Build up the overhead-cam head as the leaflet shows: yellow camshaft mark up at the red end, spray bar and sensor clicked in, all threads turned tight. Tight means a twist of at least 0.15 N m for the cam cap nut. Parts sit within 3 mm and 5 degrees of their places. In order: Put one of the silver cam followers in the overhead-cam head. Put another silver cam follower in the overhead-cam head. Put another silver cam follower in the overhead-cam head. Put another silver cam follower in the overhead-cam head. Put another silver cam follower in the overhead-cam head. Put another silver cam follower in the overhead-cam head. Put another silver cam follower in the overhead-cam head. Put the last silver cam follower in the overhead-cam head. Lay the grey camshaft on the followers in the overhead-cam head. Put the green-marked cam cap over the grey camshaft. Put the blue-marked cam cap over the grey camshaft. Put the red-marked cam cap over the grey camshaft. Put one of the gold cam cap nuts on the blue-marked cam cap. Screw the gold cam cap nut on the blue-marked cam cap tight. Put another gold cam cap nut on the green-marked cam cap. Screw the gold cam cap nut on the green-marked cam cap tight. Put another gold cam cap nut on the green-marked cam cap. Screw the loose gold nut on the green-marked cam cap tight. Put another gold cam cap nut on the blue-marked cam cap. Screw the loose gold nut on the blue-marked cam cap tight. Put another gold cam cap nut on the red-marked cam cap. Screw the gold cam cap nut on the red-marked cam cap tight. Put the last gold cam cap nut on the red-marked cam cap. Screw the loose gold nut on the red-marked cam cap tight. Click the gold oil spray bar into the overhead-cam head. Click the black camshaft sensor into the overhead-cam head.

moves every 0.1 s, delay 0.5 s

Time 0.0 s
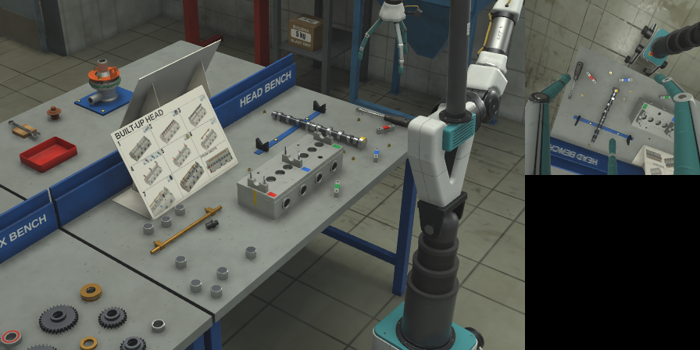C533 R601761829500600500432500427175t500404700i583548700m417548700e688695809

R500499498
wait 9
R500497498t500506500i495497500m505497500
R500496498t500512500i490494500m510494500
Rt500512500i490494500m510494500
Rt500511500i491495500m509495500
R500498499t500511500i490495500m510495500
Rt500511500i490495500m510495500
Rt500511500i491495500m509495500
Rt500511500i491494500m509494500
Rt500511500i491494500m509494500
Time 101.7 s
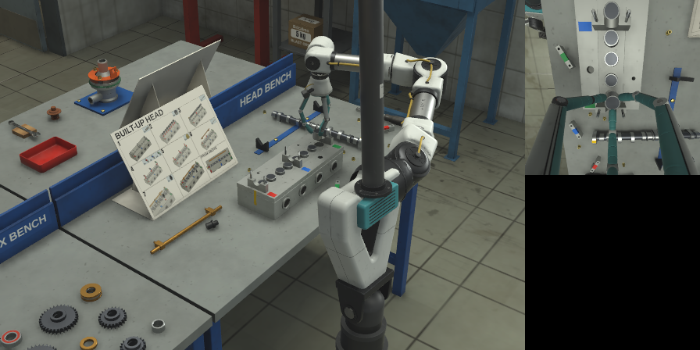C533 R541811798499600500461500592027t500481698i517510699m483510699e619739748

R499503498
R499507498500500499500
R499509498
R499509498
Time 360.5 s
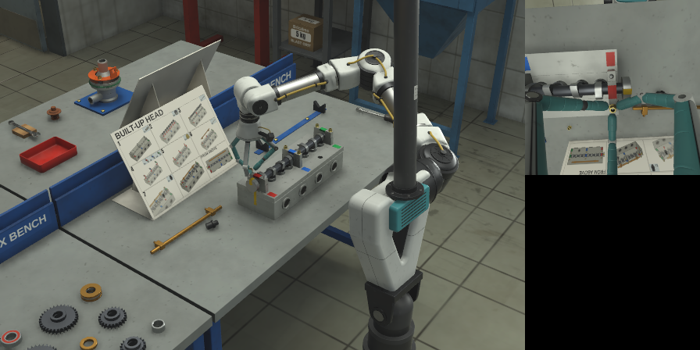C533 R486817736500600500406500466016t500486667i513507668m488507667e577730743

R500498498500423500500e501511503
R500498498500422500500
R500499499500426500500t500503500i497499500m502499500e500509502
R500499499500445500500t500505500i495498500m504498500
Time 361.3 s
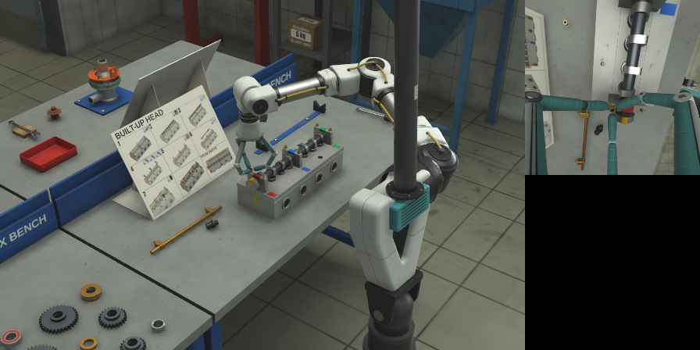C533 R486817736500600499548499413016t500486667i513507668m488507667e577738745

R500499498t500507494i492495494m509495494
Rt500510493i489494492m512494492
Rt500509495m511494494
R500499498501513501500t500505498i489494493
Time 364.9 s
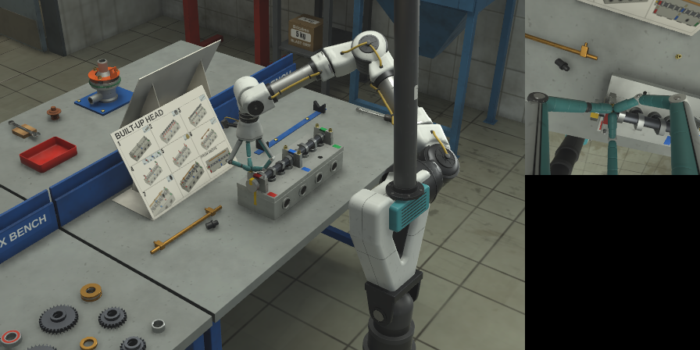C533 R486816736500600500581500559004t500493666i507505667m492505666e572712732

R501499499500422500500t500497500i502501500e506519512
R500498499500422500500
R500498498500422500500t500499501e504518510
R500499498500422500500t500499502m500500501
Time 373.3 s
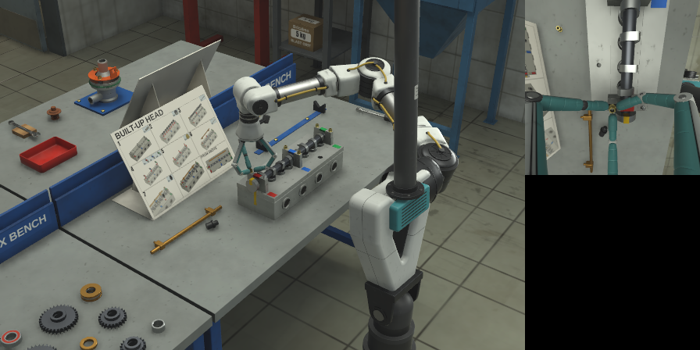C533 R486817736500600499549499413016t500486668i512507667m488507667e577738745

Rt500502499i498499499m502499499
Rt500505496i494496496m507496496
Rt500508495i493496494m509494494
Rt500507496i493496495
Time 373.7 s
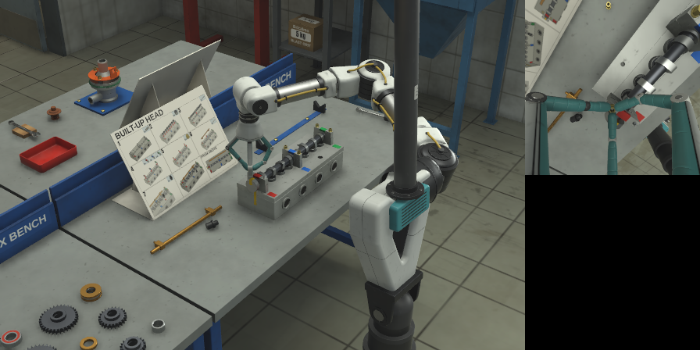C533 R486817736501600499589499453008t500490668i509505668m491505668e577739745

Rm508495495
R500500498500504500500t500503500
R500500498500524500500m509495495
R501500498500547500500i491495494m510495494e501498500
R500500498500565500500t500504499i490495494m511494493
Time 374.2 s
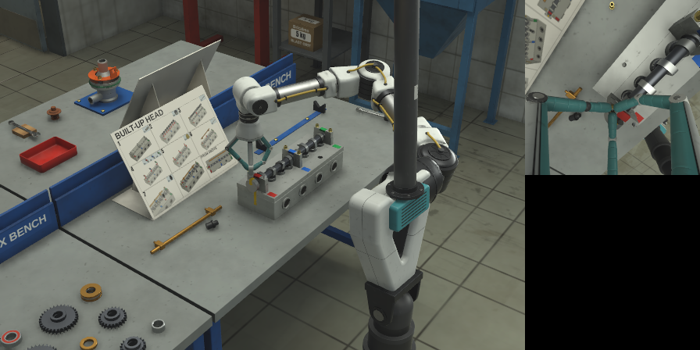C533 R486817736501600499589499455005t500492666i508505667m491505667e577739745

R500500498500573500500t500505498i489494493m512494492e500491498
R500500499500576500500
R500500499500577500500
R500500499500578500500e500490497
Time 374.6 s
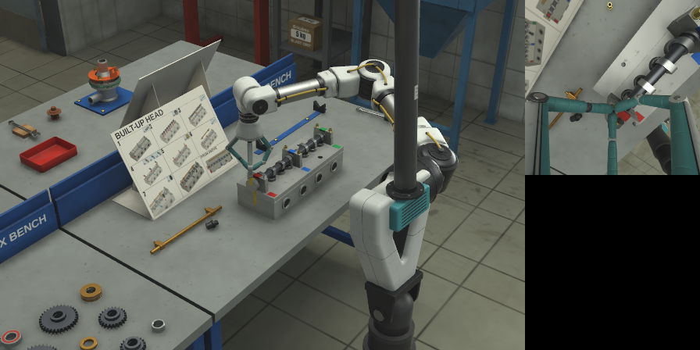C533 R486817736500600499586499449004t500494665i508505667m491505667e577739745

R500500499500578499500
R500500499500578500500
R500500499500577500500e497489496
R500500499500577500500t500504499i488494492m513494491
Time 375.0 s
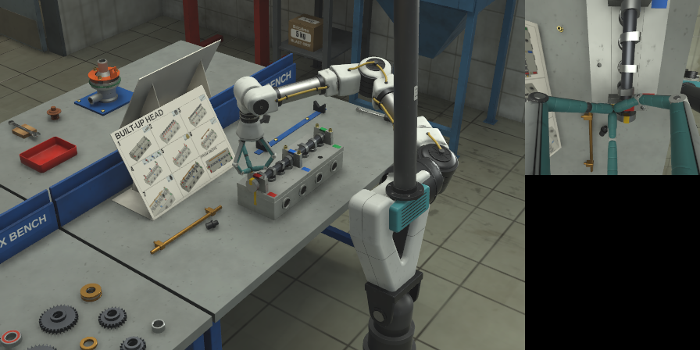C533 R486817736500600499529499404004t500494665i508505667m491505667e578737745

R500500499500577500500
R500500499500577500500e498490496
R500500499500577500500e498488495
R500500499500577500500
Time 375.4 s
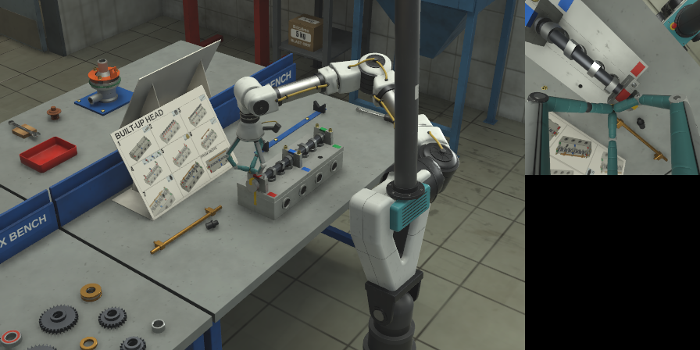C533 R486817736500600500446500416004t500494665i508505667m491505667e577734744

R500500499500578500500e497485493
R500500499500578500500
R501500499500578501500e497485493
R501500499500577501500t500503500i487495491
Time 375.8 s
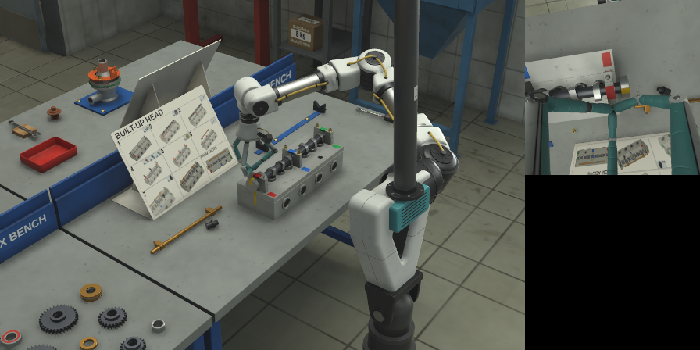C533 R486817736500600500403500475004t500494665i508505667m492505667e577730743

R501500499500577500500e496484491
R501500499500577500500
R501500499500577500500
R501501499500577500500e494484489
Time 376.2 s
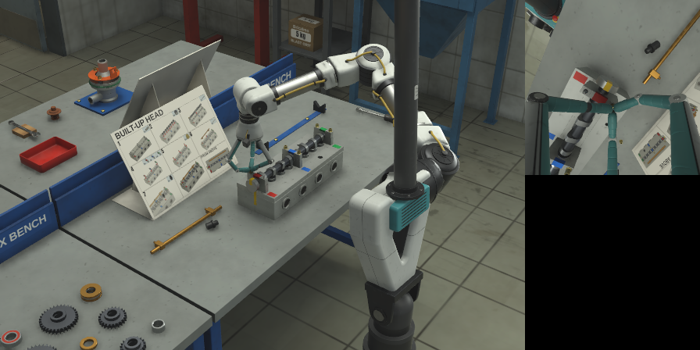C533 R486817736500600501425500566004t500494665i507505667m492505667e576725740

R501501499500574500500
R501501499500558500500
R501500499501537500500t500502500i490496493m511496493
Rt500501500i497499498m504498498
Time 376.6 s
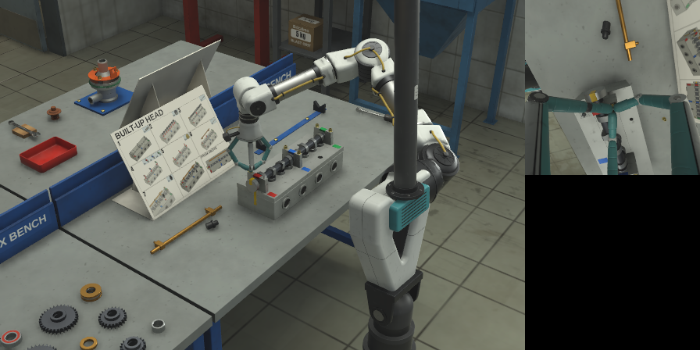C533 R486817736500600500490500600004t500494665i507505667m492505667e574719737

R501501498501502500500t500499500i501500500m499500500
R501501498500477500500t500499500i501501500m499501500e502507505
R501501498500452500500t500498500i502501500m498501500
R501500498500434499500t500497500i503502500m497502500e505518512
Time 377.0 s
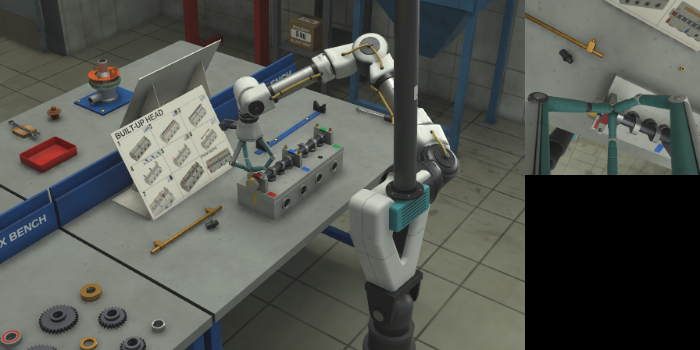C533 R486817736500600500573500568004t500494666i507505667m492505667e573714734

R501500499500425499500t500495500i504502500m497502500
R500500499500422500500t500496501m498501500e505520512
R500499499500422500500t500497501
R500498498500422500500
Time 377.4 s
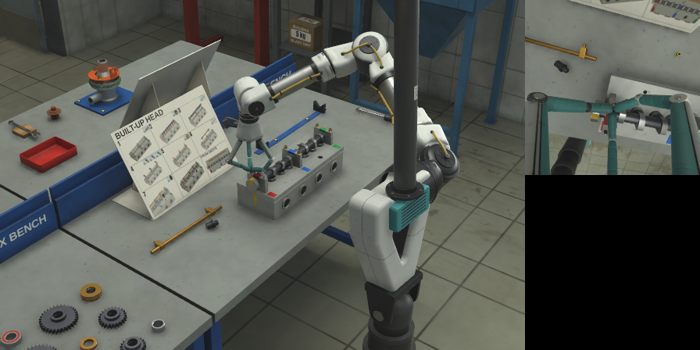C533 R486817736500600500579500562005t500493665i508505666m491505667e573713733

R500498498500423500500t500499501e504519510
R500499499500422500500t500499501i500500501
R500499499500422500500t500499501e502515507
R500499499500422500500
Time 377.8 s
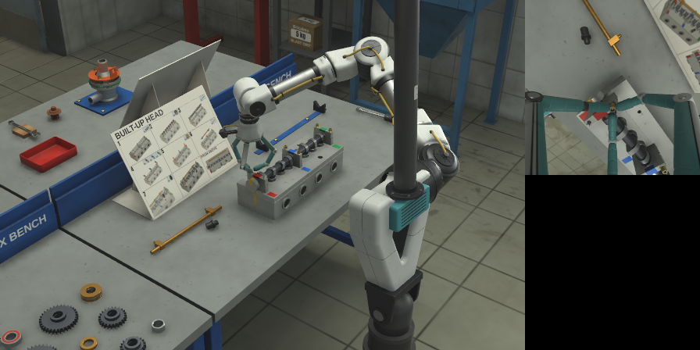C533 R486817736501600500525500597013t500489665i511507667m488507667e574719737

R500499498500423500500e501515506
R500499498500423500500
R500499498500422500500e503513505
R500499499500422500500
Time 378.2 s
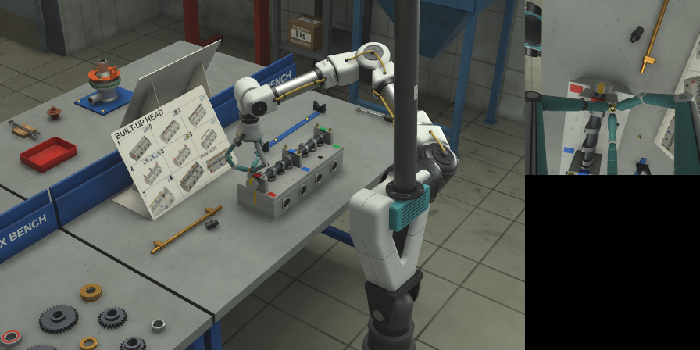C533 R486817736500600500434500575015t500486667i512507667m488507667e576725740

R500499499500422500500
R500499498500422500500e500513504
R500499499500422500500
R500499499501422500500
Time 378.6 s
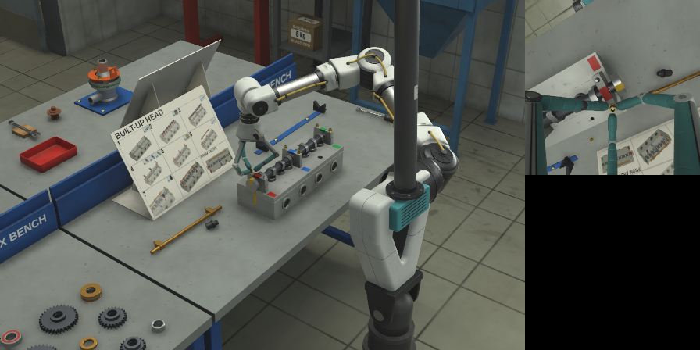C533 R486817736500600500400500498016t500486667i512507668m488507667e577729742

R500499498501423500500e500511503
R500499498500423500500
R500498499500423500500e499509502
R500498499500422500500
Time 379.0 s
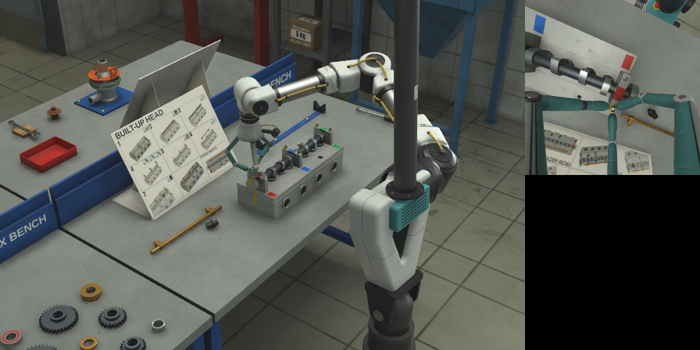C533 R486817736500600499429499430016t500486667i512507668m488507667e577734744

R500499499500426500500t500502501i498498500m502499501e500509502
R500499498500445500500t500504501i496497500m504498501
R500499498500468500500t500505500i496497500
Rt500506500i495498500m505497500
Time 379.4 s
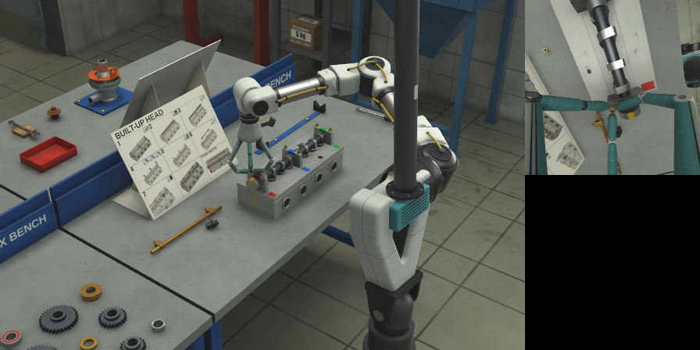C533 R486817736500600499518499402016t500486667i512507668m488507667e577737745

Rt500501499i499500499m501500499
Rt500504497i495497497m505497497
Rt500507495i492495494m509495494
Rt500510494i489493493m512493493
